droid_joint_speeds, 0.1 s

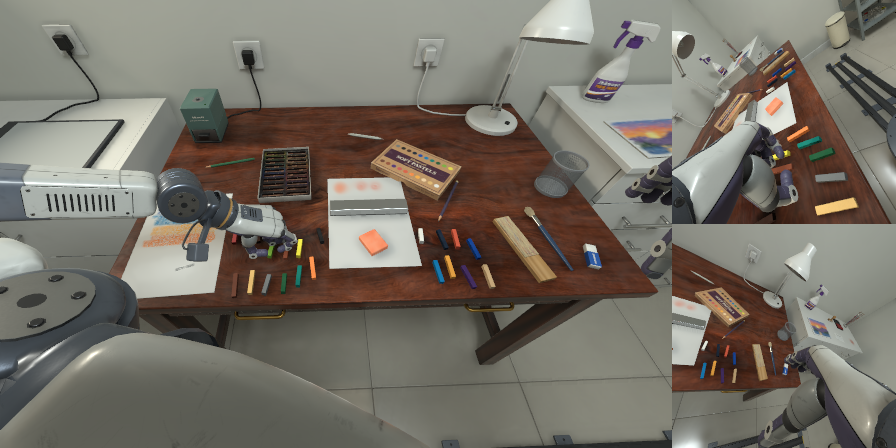R joints 111 53 -80 129 -99 94 -105, 449 -168 1080, 0 0 -100, 100 0 0, 96, tips 15 -12 123, 21 106 124, 4 106 125, -13 107 122, -28 104 102. L joints 61 98 -91 131 88 -26 -22, 353 314 804, 4 -4 -100, -68 73 -5, 9, tips 17 -29 106, 18 -63 108, 6 -43 74, -10 -41 67, -21 -39 60. Torso joints 620. Base. Camera 117 36 1325, 55 30 -78, 47 -88 0

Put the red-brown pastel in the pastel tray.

[0.02, -0.01, 0.01, -0.03, 0.03, 0.01, -0.02, 0.00, 0.000, 0.000, 0.000, 0.000, 0.000, 0.000, 0.000, 0.000, 0.000, 0.000, 0.000, 0.000, 0.000, 0.000, 0.000, 0.22, 0.53, -0.36, -0.17, 1.37, -0.23, -1.85, 0.91, 0.001, -0.006, -0.010, 0.007, 0.038, -0.016, 0.001, 0.002, -0.012, 0.000, 0.000, -0.014, -0.001, -0.007, -0.015, -0.013, 0.000, 0.000, 0.00]
